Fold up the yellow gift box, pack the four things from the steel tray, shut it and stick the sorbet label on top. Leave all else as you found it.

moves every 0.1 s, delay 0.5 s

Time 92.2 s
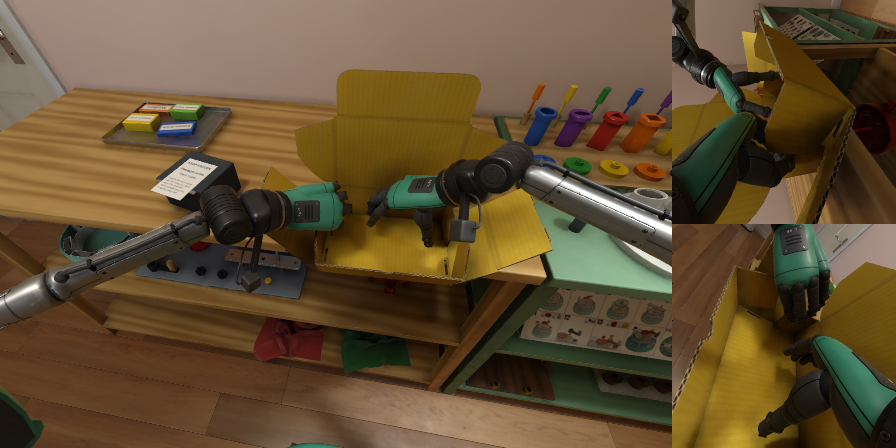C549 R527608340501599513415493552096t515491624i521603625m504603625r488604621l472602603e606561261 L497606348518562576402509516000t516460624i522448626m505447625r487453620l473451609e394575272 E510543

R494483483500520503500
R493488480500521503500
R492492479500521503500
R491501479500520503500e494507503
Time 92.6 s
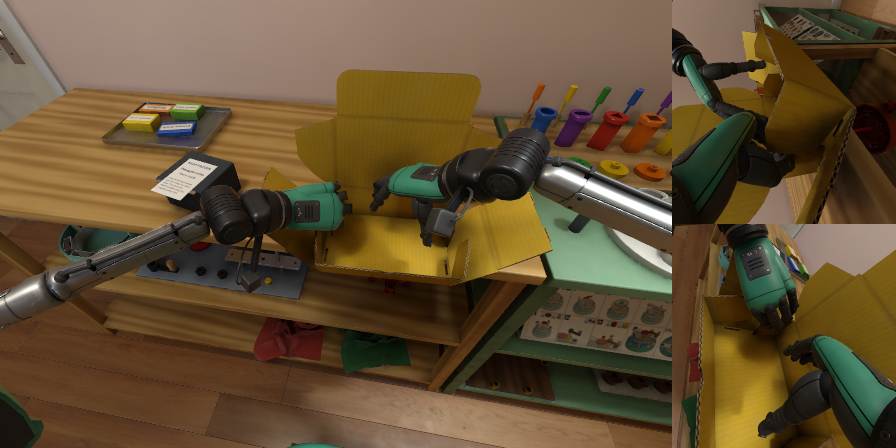C549 R525598336500599515434489574096t515491624i521603625m504603625r488604621l472602603e608559259 L497606348518562576402509516000t516460624i522448626m505447625r487453620l473451609e394575272 E510543

R492510481500520503500
R495519487500520503500
R497525494500519503500
R500527503500512501500
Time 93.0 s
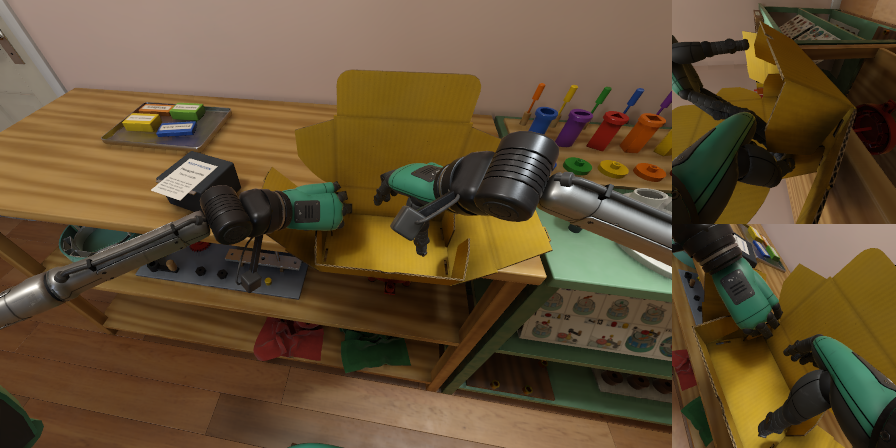C549 R522592327500599515459486590096t515491624i521603625m504603625r488604621l472602603e608561258 L497606348518562576402509516000t516460624i522448626m505447625r487453620l473451609e394575272 E510543

R501525508
R501516508
hold
hold
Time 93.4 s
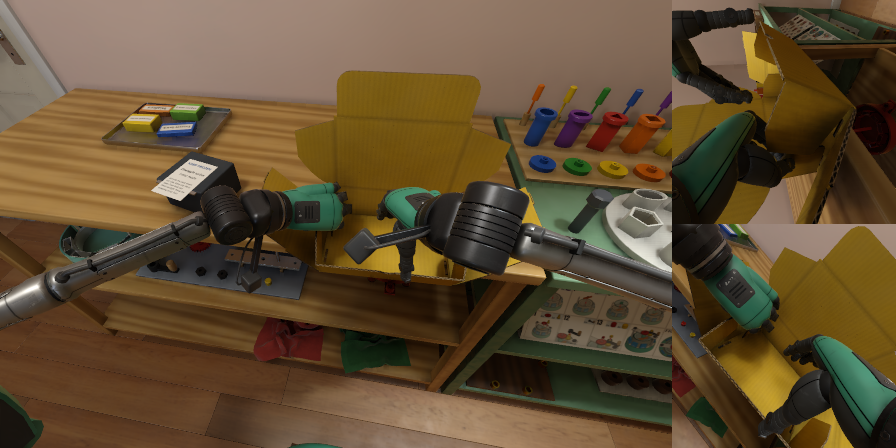C549 R520598321499599516487484598096t515491624i521603625m504603625r488604621l472602603e604567259 L497606348518562576402509516000t516460624i522448626m505447625r487453620l473451609e394575272 E510543

hold
hold
hold
R499500501
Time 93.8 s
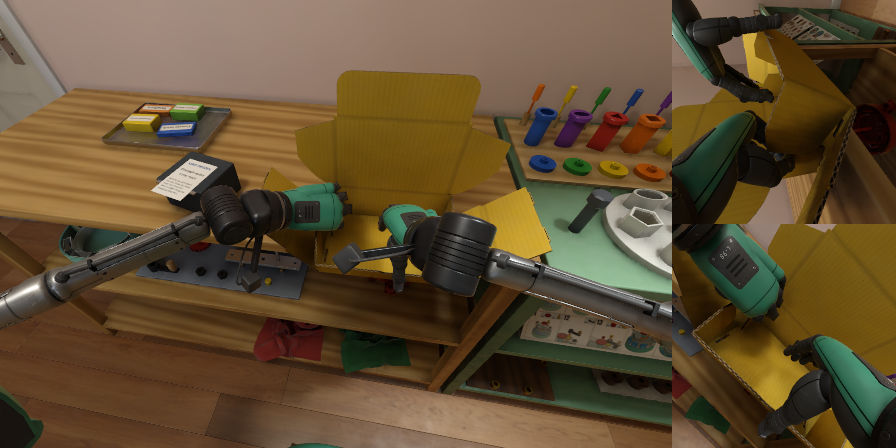C549 R520605323500599516491484598096t515491624i521603625m504603625r488604621l472602603e603570259 L497606348518562576402509516000t516460624i522448626m505447625r487453620l473451609e394575272 E510543

hold
hold
R500500501
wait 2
R500500504
R501500506
R501500507500500501500
R501500507
R501501507
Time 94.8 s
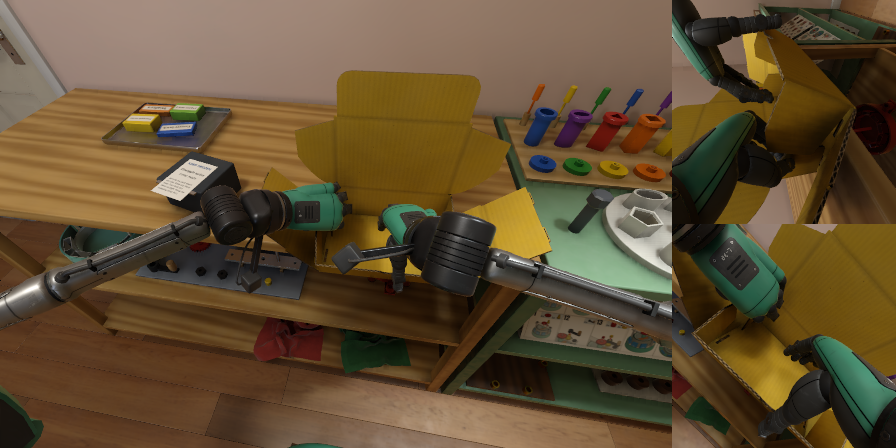C549 R520604323500599516491484598096t515491624i521603625m504603625r488604621l472602603e602570259 L497606348518562576402509516000t516460624i522448626m505447625r487453620l473451609e394575272 E510543

R500501507
R500501508t499501500
R501501508
R501501508
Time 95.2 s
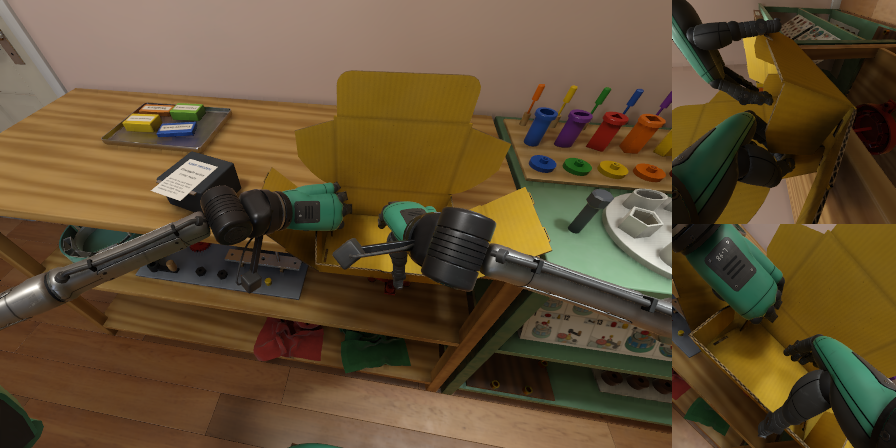C549 R521604325499599516491484598096t515490624i521603625m504603625r488604621l472602603e602570259 L497606348518562576402509516000t516460624i522448626m505447625r487453620l473451609e394575272 E510543

R501500507e501497503
R501500507e501496503
R501500508
R500500508500500501500t500502501
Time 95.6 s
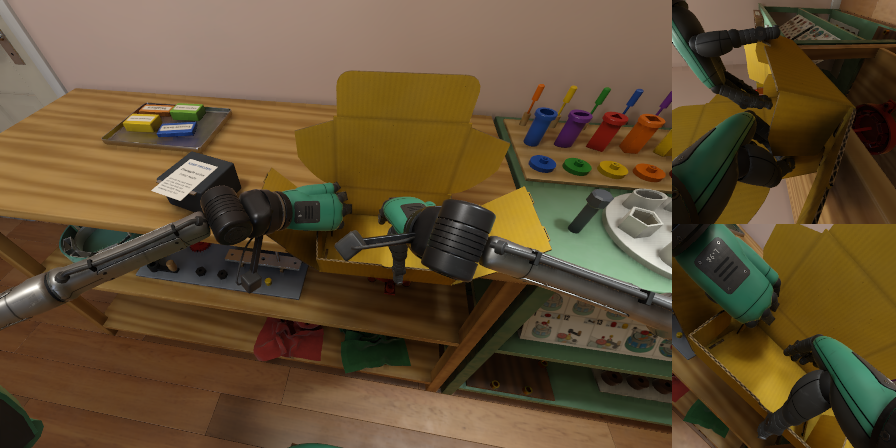C549 R521604327499599516491484598096t515490624i521603625m504603625r488604621l472602603e602569260 L497606348518562576402509516000t516460624i522448626m505447625r487453620l473451609e394575272 E510543

R500501507
R501501507
R501500508t501503500
R501500508
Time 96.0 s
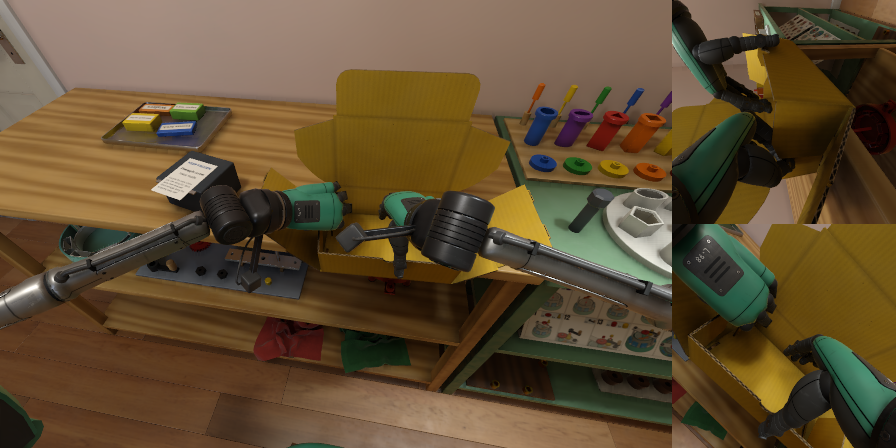C549 R521603330499599516491484598096t515490623i521603625m504603625r488604621l472602603e602568261 L497606348518562576402509516000t516460624i522448626m505448625r487453620l473451609e394575272 E510543

R500500508t501502500
R500500508501500500500
R500500508
R501500508t501504501
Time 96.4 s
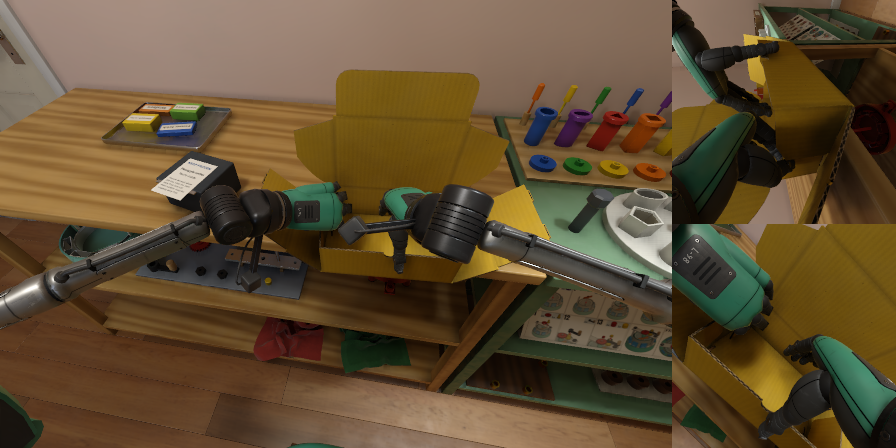C549 R522603332498599516491484598096t514490624i521603625m504603625r488604621l472602603e602568261 L497606348518562576402509516000t516460624i522448626m505448625r487453620l473451609e394575272 E510543

R501500508t502506501
hold
R499501500 L500501502500500500500
Rt502504501
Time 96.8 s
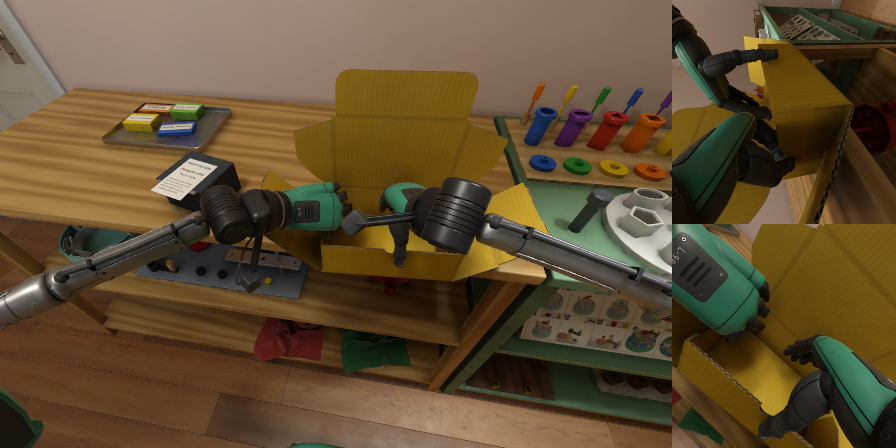C549 R522603335498599517491483598096t515490623i521603625m504603625r488604621l472602603e601568262 L497606348518562576402509516000t516460624i522448626m505448625r487453620l473451609e394575272 E510543

hold
hold
hold
L500503500
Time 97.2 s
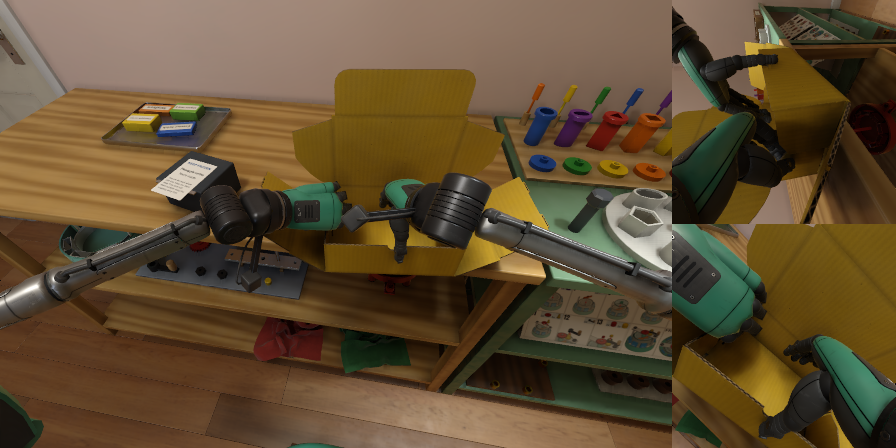C549 R522603336499599517490483598096t515491623i521603625m504603625r488604621l472602603e601568262 L497606348518562576402509516000t516460624i522448626m505448625r488454620l473451609e394575272 E510543

hold
hold
hold
hold
hold
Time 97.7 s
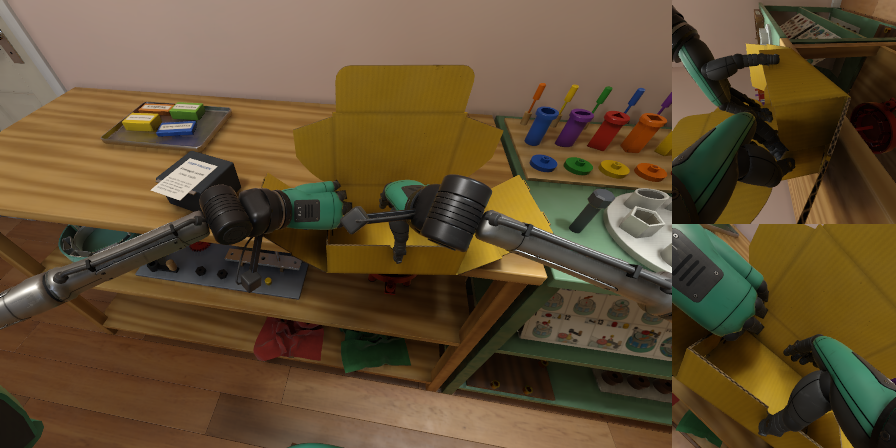C549 R522603335498599517491483598095t516492624i521603625m504603625r488604621l472602603e601568262 L497605348518561577402509516000t516460624i522448626m505448625r488454621l473451609e394575271 E510543

L500505500500500500500
L500508500502500500500
L500510500504500501500
R500500501 L499512500505500501500
Rt500502500 L499512502505500501500
L499512502505500501500r500501500
L499513502505499501500
L499514502504499501500
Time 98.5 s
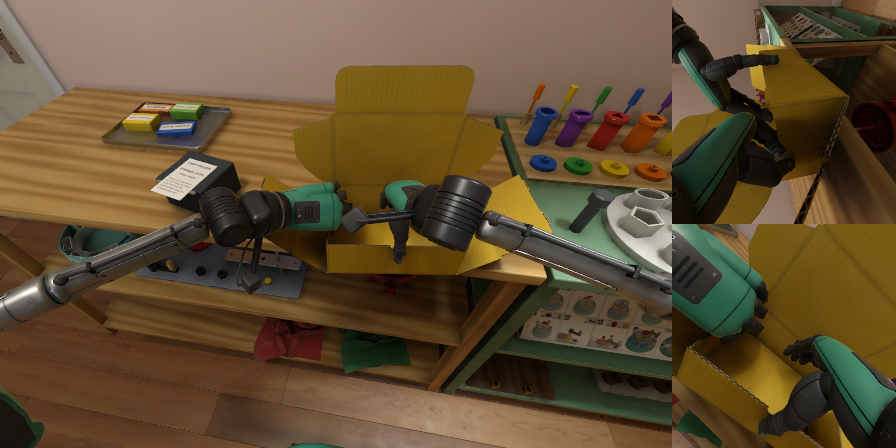C549 R522603335498599517491483598095t516493624i521603625m504603625r488604621l472602603e601568262 L497606348519559579402510516000t516459624i522448626m505448625r488454621l473451609e394576270 E510543

L499514502504500501500r500499500
L499514502505500501500
L499513502503500501500
hold
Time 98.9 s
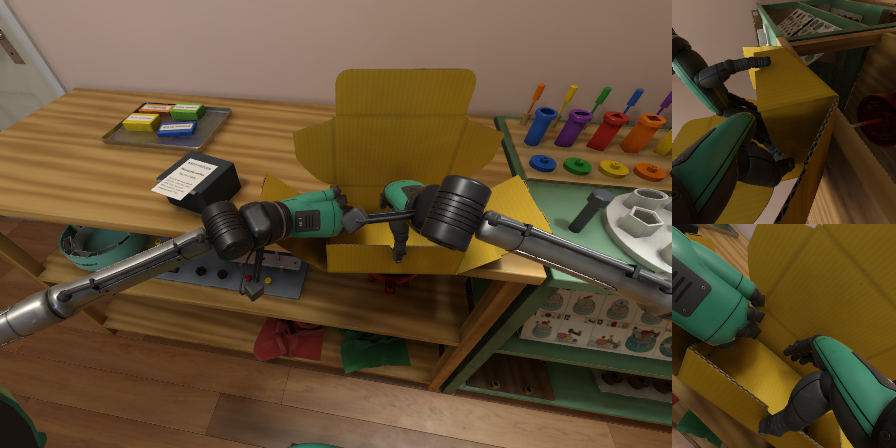C549 R522603336498599517491483598094t516493624i521603625m504603625r488604621l472602603e601568262 L497606348519551584402508517000t515459623i522448626m505447625r488454621l473451609e395579267 E510543

hold
L499512503499499502500
L499513503
L499514503
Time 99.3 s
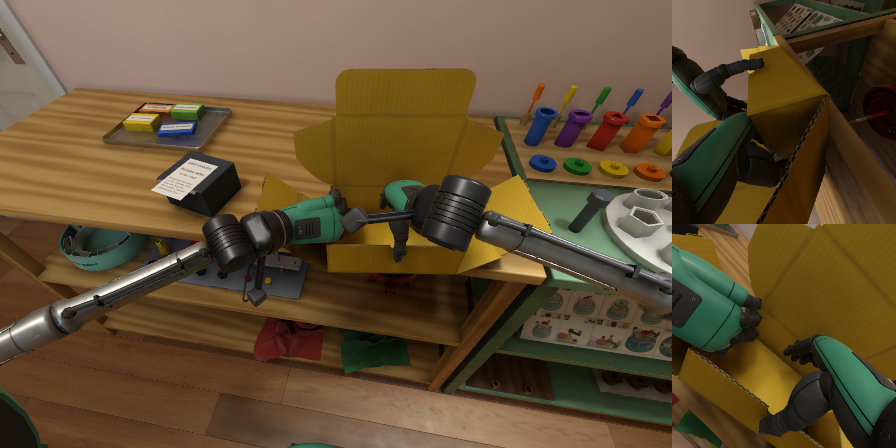C549 R522603336498598517491483598094t515494624i521603625m504603625r488604621l472602603e601568262 L498607348519543588402508518000t514459623i522448626m505447625r487453621l473451609e395582264 E510543

L499514503499500501500
L499514503500500501500
L499515503501500502500
L498515502501500502500
